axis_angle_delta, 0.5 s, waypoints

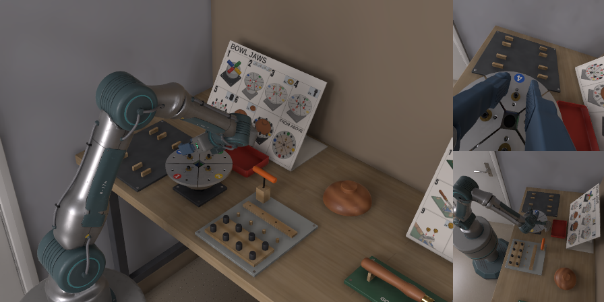R 518 -239 138, 58 54 -61, 70 -71 3, 30. Base. Camera -977 -443 1202, 81 6 -59, 6 -100 -1

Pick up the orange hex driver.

position: -1.8 -5.2 1.0; rotation: -0.47 0.14 0.87 48.8
base: 0.0 0.0 0.0
